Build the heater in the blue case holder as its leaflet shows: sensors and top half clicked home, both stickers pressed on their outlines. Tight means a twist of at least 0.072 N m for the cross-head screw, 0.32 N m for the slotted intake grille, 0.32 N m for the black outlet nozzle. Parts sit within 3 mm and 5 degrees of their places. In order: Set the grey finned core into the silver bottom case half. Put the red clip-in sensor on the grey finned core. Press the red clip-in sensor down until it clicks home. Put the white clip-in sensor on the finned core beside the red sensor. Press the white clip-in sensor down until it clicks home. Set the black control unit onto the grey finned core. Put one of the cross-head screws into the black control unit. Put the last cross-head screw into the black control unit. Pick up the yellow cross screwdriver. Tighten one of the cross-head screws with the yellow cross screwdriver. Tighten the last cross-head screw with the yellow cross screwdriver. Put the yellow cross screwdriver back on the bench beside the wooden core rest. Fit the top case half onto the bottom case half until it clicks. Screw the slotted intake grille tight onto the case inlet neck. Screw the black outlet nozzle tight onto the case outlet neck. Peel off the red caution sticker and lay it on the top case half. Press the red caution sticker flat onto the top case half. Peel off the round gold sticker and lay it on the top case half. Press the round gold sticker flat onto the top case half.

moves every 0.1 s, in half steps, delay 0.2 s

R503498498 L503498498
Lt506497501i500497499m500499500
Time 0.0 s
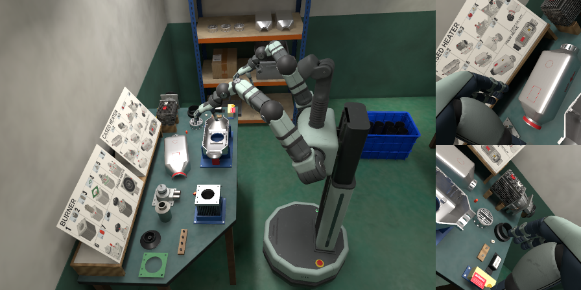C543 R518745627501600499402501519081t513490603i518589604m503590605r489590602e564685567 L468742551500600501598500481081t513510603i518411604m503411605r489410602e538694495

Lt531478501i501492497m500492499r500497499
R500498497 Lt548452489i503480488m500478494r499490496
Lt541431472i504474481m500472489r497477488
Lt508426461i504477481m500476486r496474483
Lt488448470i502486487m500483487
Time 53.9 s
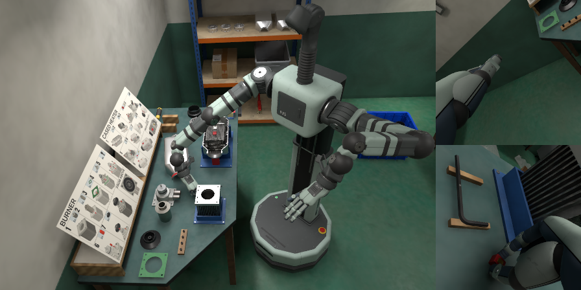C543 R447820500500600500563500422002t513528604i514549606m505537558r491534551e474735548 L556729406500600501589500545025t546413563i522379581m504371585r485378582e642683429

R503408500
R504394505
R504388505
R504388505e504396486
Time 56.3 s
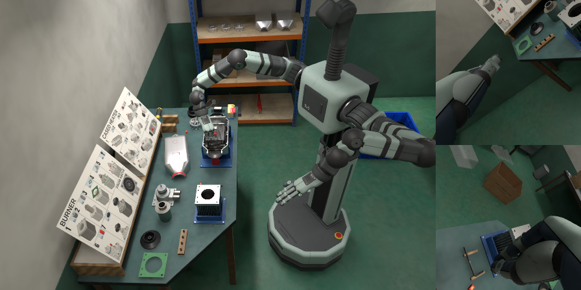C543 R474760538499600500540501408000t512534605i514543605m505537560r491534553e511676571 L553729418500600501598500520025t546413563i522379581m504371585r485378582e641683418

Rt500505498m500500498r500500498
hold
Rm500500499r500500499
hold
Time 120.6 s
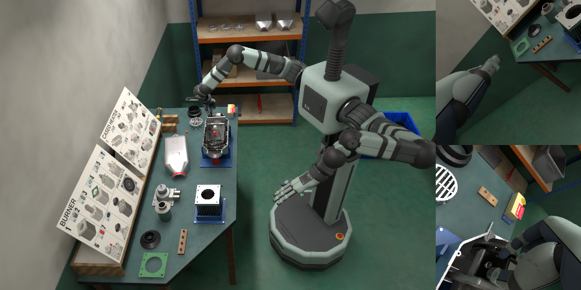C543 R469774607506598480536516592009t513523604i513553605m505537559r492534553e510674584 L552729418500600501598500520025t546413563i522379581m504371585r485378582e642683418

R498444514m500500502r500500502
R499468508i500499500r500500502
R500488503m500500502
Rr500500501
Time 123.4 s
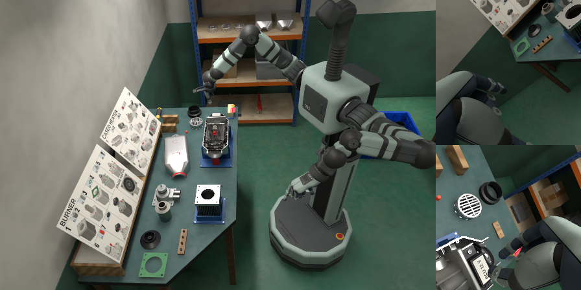C543 R471752598511598486467517593005t513526604i513552606m505537562r492534555e526651579 L552729418500600501598500520061t513511603i513411604m505463563r491466555e641683418

R511472466499440508500
R511472466499440508500
R511474466499438506500
R510474467499438506500
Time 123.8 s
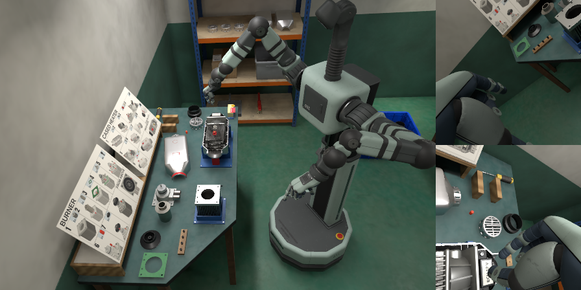C543 R473746590511599491428514568005t513526604i513552606m505537562r492534555e535643580 L552729418500600501598500520061t513511603i513411604m505463563r491466555e641683418

R510472467501440507500
R511472466501440507500
R511474466499438506500
R510474467499438506500
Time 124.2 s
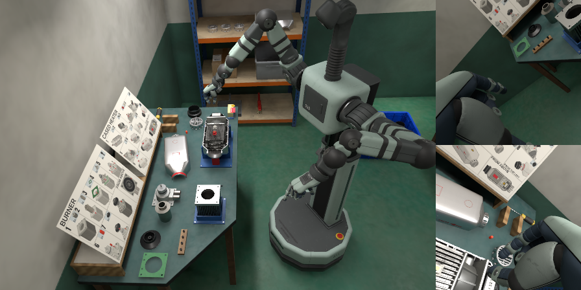C543 R475741582509599496405510529005t513526604i513552606m505537562r492534555e543638585 L552729418500600501598500520061t513511603i513411604m505463563r491466555e641683418

R510474467499438506500
R512474467499438506500
R512474467499438506500e516498523
R512472467501438507500e511496494
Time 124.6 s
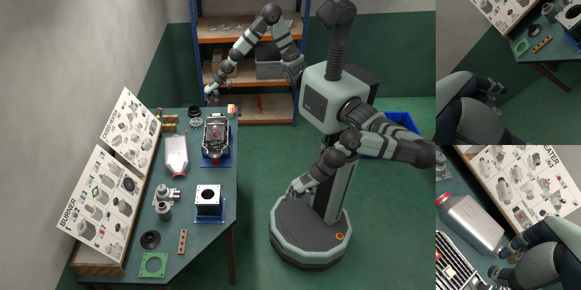C543 R477735575506600499402506483005t513526604i513552606m505537562r492534555e549637593 L552729418500600501598500520061t513511603i513411604m505463563r491466555e641683418

R510472467501440507500e503494475
R509476470499446506500e496498470
R507482477498456504500e492502473
R506490488500474503500e492502483
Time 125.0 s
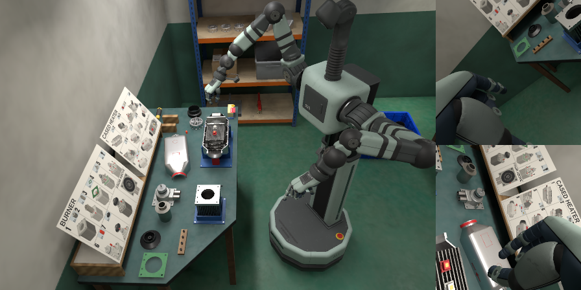C543 R479730567501600501418502442005t513526604i513552606m505537562r492534555e550635590 L552729418500600501598500520061t513511603i513411604m505463563r491466555e641683418

Re495500494
hold
hold
hold
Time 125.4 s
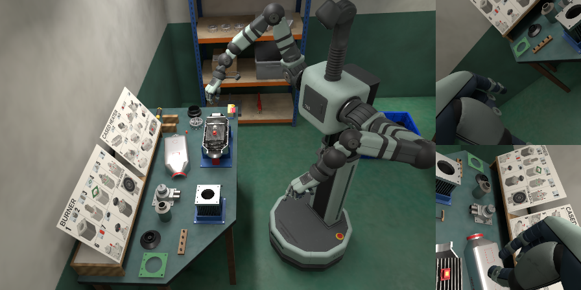C543 R479728565500600501426501433005t513526604i513552606m505537562r492534555e550635587 L552729418500600501598500520061t513511603i513411604m505463563r491466555e641683418

B496496501
B490489502
B483480504
B477473505
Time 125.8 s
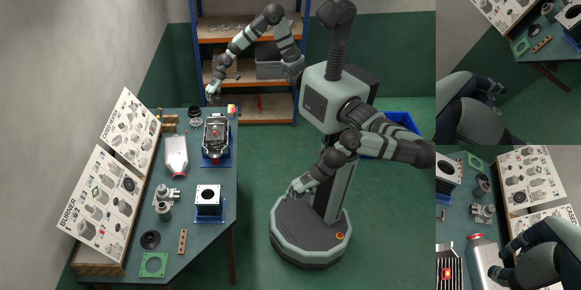C543 R480729566500600501426501433005t513526604i513552606m505537562r492534555e550635590 L553730419501600501598499520061t513511603i513411604m505463563r491466555e643683421

R504498515 B470466506
B465460507
B461455508
B458452509
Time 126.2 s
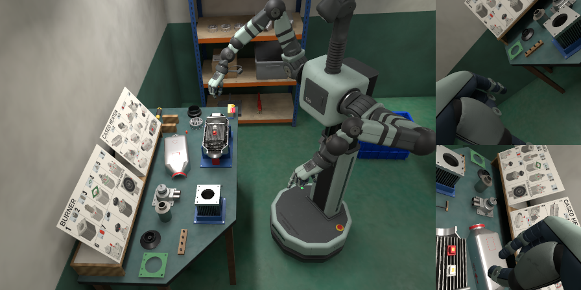C543 R484728584500600501427501432005t513526604i513552606m505537562r492534555e554635607 L560729438500600501598500522061t513511603i513411604m505463563r491466555e649683439

B457450509
B456449509
B456449509
B458451509
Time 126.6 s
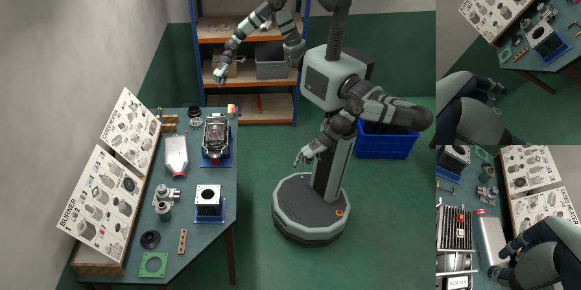C543 R490728607500600501429501430005t513526604i513552606m505537562r492534555e559635633 L570729464500600501597500524061t513511603i513411604m505463563r491466555e659683467

B461455508
B465459507
B469464507
B475471506
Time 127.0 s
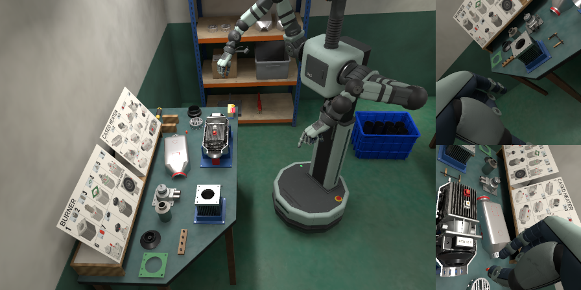C543 R495728630500600500430500428005t513526604i513552606m505537562r492534555e563636657 L578728489500600500596500527061t513511603i513411604m505463562r491466555e667683494

B482479504
B489487502
B495494501
B498494501
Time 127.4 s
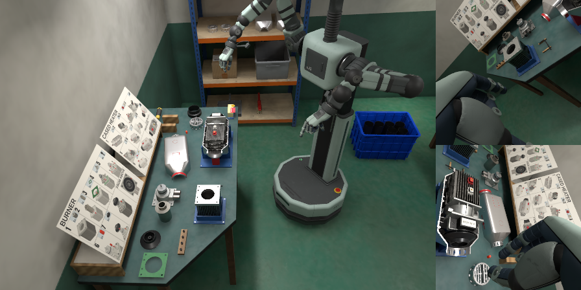C543 R497728642500600500431500427005t513526604i513552606m505537562r492534555e565636668 L582728501500600500596500528061t513511603i513411604m505463562r491466555e671683507

B497485503
B494473505
B492462506
B490453507
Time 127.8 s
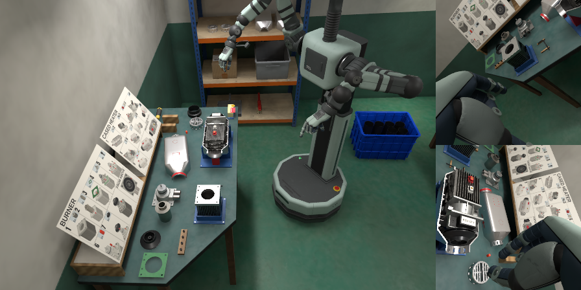C543 R495728643500600502432501427005t513526604i513552606m505537562r492534555e563636674 L582730503500600502596499529061t513511603i513411604m505463563r491466555e670683514

B489446509
B488441510
B487438511
B487437511
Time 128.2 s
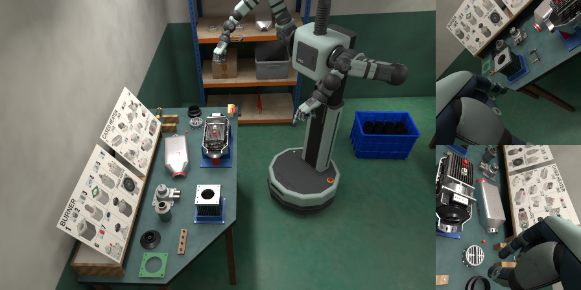C543 R487728664500600500434500425005t513526604i513552606m505537562r492534555e554636694 L576728527500600500595500531061t513511603i513411604m505463562r491466555e665683536

B488438511
B488442510
B489448509
B491455507
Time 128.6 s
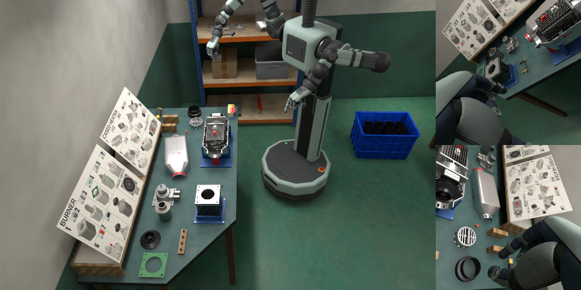C543 R476728685500600501436501423005t513526604i513552606m505537562r492534555e543635717 L571729550500600501594500534061t513511603i513411604m505463562r491466555e659683563

B493464506
B495475505
B497486503
B499494501
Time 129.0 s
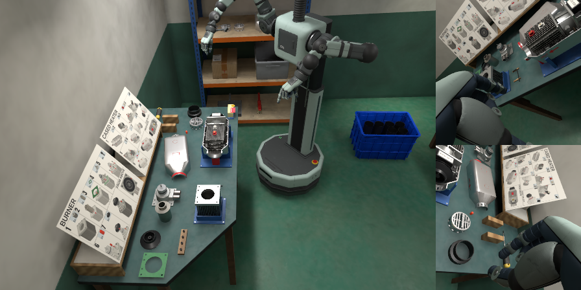C543 R469729698500600500438500422005t513526604i513552606m505537562r492534555e535636730 L566728565500600500593499536061t513511603i513411604m505463562r491466555e655683579

B502492501
B506483502
B509471504
B512462506
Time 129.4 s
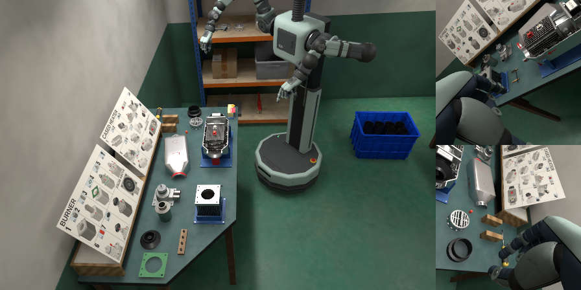C543 R468727698499600501438501421005t513526604i513552606m505537562r492534555e532636733 L565729566500600501593500537061t513511603i513411604m505463562r491466555e652683582

B514454507
B517447508
B518441509
B519438509
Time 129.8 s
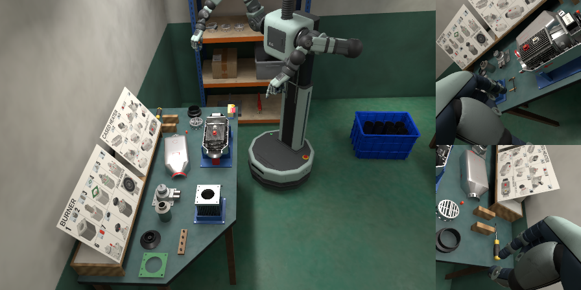C543 R450729709500600500440501420005t513526604i513552606m505537562r492534555e514636744 L550729579500600500592499538061t513511603i513411604m505463563r491466555e637683595

B520437509
B521436510
B520437510
B519440509
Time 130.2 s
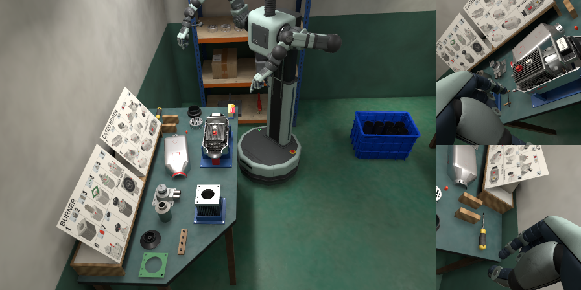C543 R427728720500600501442501418005t513526604i513552606m505537562r492534555e490636758 L531729593500600501591500541061t513511603i513411604m505463562r491466555e618683613

B517445508
B515451507
B513458506
B511467505
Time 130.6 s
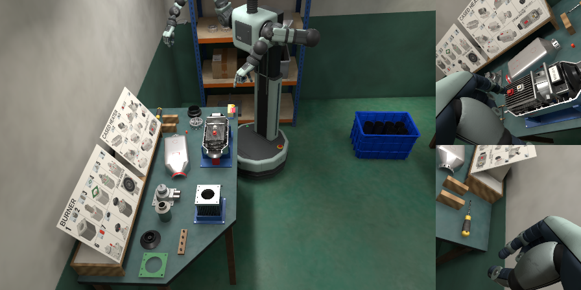C543 R405729731500600500444501417005t513526604i513552606m505537562r492534555e468635770 L512729607500600501590499543061t513511603i513411604m505463562r491466555e599683628

B507476504
B504487502
hold
hold
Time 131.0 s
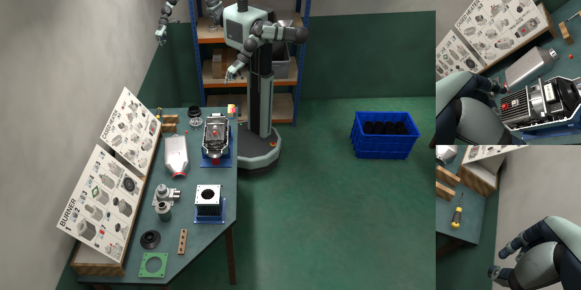C543 R395729736500600500445501416005t513526604i513552606m505537562r492534555e459635775 L503729613501600501590499545061t513511603i513411604m505463562r491466555e591683635

hold
hold
hold
hold
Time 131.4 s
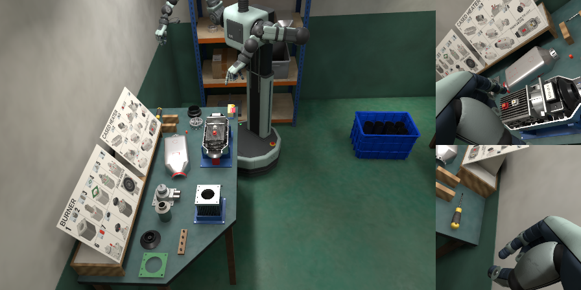C543 R397728735500600501445501416005t513526604i513552606m505537562r492534555e458635775 L505729612500600501590500544061t513511603i513411604m505463562r491466555e591683634

hold
hold
hold
L489526519500494500500t500497501i499507502
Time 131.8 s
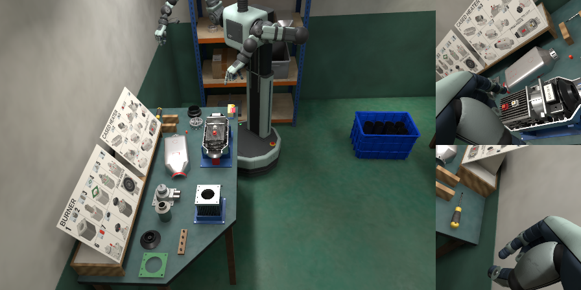C543 R396728735500600501445501416005t513526604i513552606m505537562r492534555e458635775 L504729612500600501590499544061t513511603i513411604m505463562r491466555e591683635

L474558538500488500500t500494501i499511501
L464580554500484500500t500491501i500512501
L459590561498482501500t500490501i500511500
L456594563498482501500t500490500i500510500
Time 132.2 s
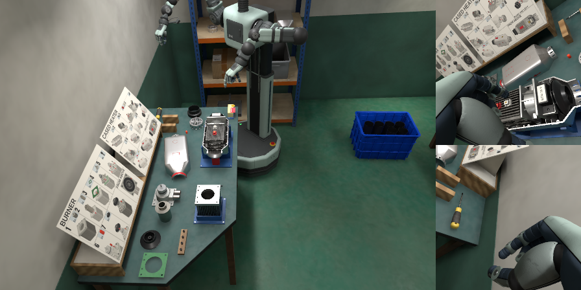C543 R396728735500600501445501416005t513526604i513552606m505537562r492534555e458635775 L500739618500600501586499551049t513504605i513422605m505463562r491466555e587682633

L458596564500480500500t500489500i500511500
L458596564500480500500t500490500i500511500
L457594565498480501500t500490500i500511500e355504485
L456594563500480503500t500491500i500511500
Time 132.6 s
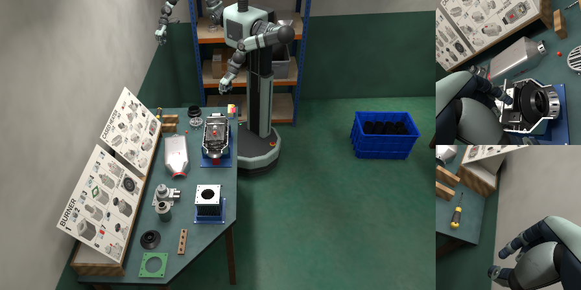C543 R396728735500600501445501416005t513526604i513552606m505537562r492534555e458635775 L490760632501600500577499563030t513492605i513436606m505463562r491466555e564677628

L456594563500480503500t500491500i500506500
L457594562498482501500t500491500i500505500
L458594564498482501500t500498499i500503499
L460594562501480502500t501489497i502514496m500500499r500500499e373584555
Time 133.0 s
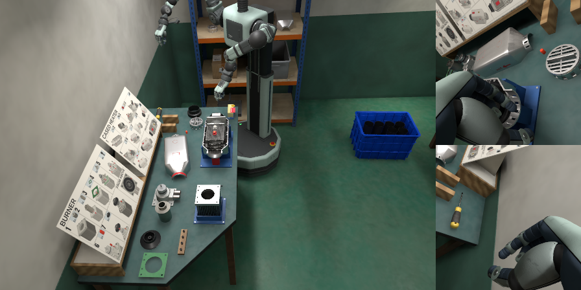C543 R396728735500600501445501416005t513526604i513552606m505537562r492534555e458635775 L480781645501600500567500574014t513481605i513445606m505463562r491466555e529685632

L462592558501480502500t500499500i500501500m500501500r500499500e398592558
L472586545498486501500t500498501m500500501r500500501e429588552
L482572529498492501500t500498500i500499500m500500501r500500501
L493542513t501481494i503517493m500500498r500500498
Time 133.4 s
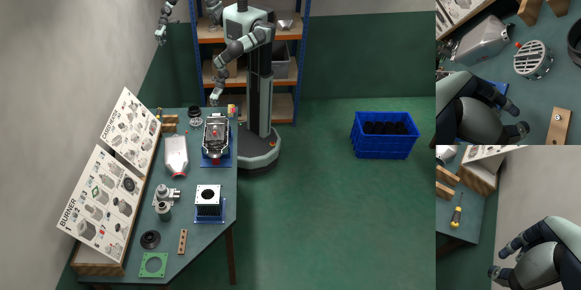C543 R396728736500600501445501416005t513526604i513552606m505537562r492534555e459635775 L472802657500600500557500582007t513477604i513450605m505464562r491466555e506703644

Lt500499500i500497500m500500499r500500499
L503500500
Li498490503m500500501r500500501
L503500500
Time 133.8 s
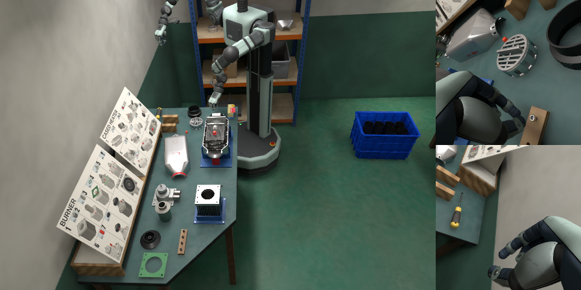C543 R396728735500600501445501416005t513526604i513552606m505537562r492534555e459636775 L471807658500600500556500583002t513471604i514451604m505463562r492466555e504708646

L500508497500498500500
L501518494
L499524493
L498528491501498502500
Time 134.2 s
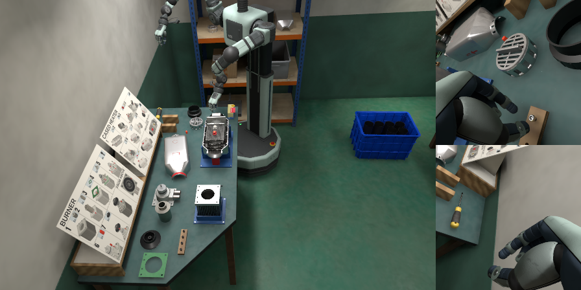C543 R396728736500600501445501416005t513526604i513552606m505537562r492534555e459636775 L470809658500600500555500583007t513475604i513447605m505463562r491466555e504710646

L499526493
L502522496
L502516499
L503512500
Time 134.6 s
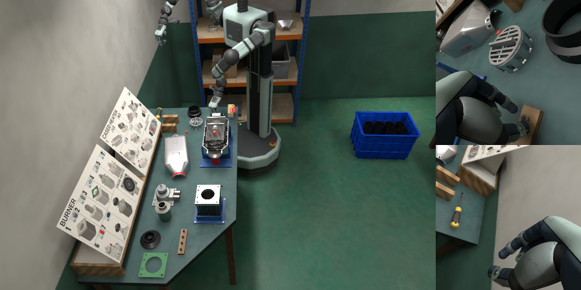C543 R396728735500600501445501416005t513526604i513552606m505537562r492534555e459636775 L470815656500600500554500584007t513475604i513447605m505463562r491466555e504713647

L501506502
hold
hold
L503500500
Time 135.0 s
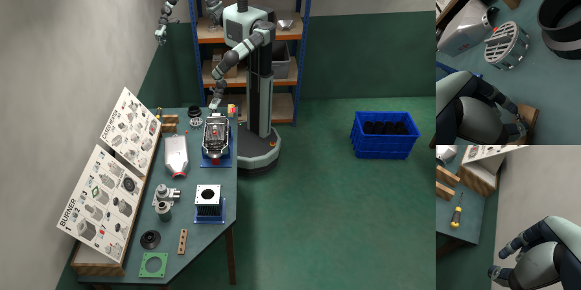C543 R396728736500600501445501416005t513526604i513552606m505537562r492534555e459636775 L470817656500600500555500584007t513475604i513447605m505463562r491466555e504715647

hold
hold
L501498502
hold
hold
L503498500499500498500
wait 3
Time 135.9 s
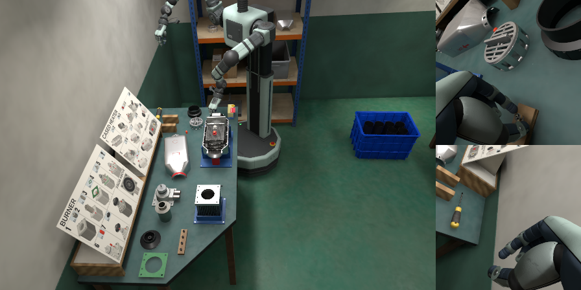C543 R396728735500600501445501416005t513526604i513552606m505537562r492534555e459636775 L470817656500600500555500584007t513475604i513447605m505463562r491466555e504715647

hold
hold
L502500499
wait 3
L504498502501502502500
L502496503
hold
hold
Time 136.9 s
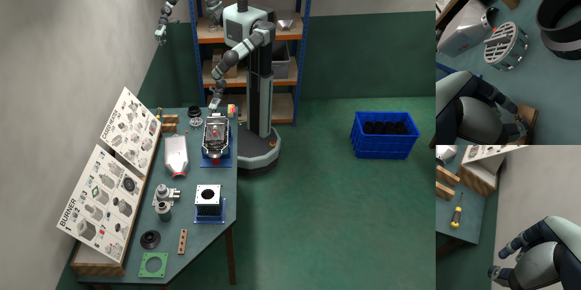C543 R396728736500600501445501416005t513526604i513552606m505537562r492534555e459636775 L470817656500600500555500583007t513475604i513447605m505463562r491466555e504714647

hold
L501500502
L501502502
hold
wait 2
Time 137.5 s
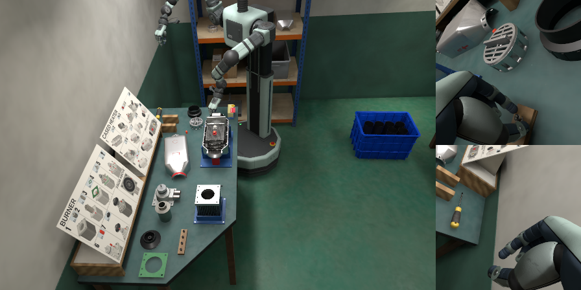C543 R396728735500600501445501416005t513526604i513552606m505537562r492534555e459636775 L469817657500600500555500583007t513475604i513447605m505463562r491466555e504714647

L502498499500498500500
L502498499497498500500
hold
L503498500
hold
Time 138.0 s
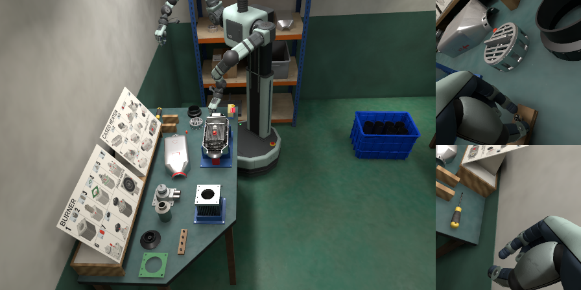C543 R396728735500600501445501416005t513526604i513552606m505537562r492534555e459636775 L469817656500600499555501584007t513475604i513447605m505463562r491466555e503715648

hold
Lt499499500i500502500
Lt500495500i501505500
Lt500495500
Lt500495500i500504500
Lt500498499i500503499m500500499r500500499
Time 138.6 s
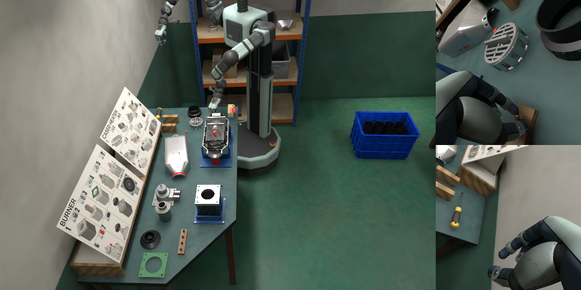C543 R396728735500600501445501416005t513526604i513552606m505537562r492534555e459636775 L469817656500600499555501584002t513471604i514451605m505463562r491466555e503715648

Lm500500498
Lt500497499i501504499r500500498
Lm500500498
hold
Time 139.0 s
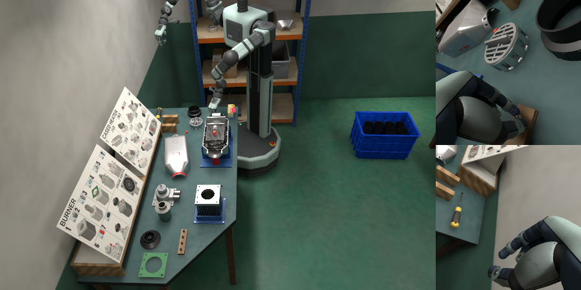C543 R396728735500600501445501416005t513526604i513552606m505537562r492534555e459636775 L469817656500600499555501584000t513471604i513452605m505463561r491466554e503715648

Lr500500499
hold
L502494499
L503472495500508500500
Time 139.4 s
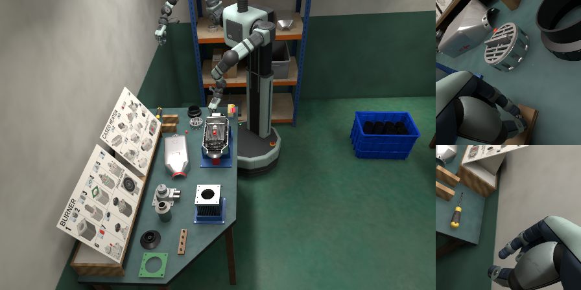C543 R396728735500600501445501416005t513526604i513552606m505537562r492534555e459636775 L469817656500600499555501584000t513470604i514452606m505463560r492466553e503715648

L507446489499518498500
L511434481498536497500
L514434473496550495500e557416450
L516438469496558495500e574414449
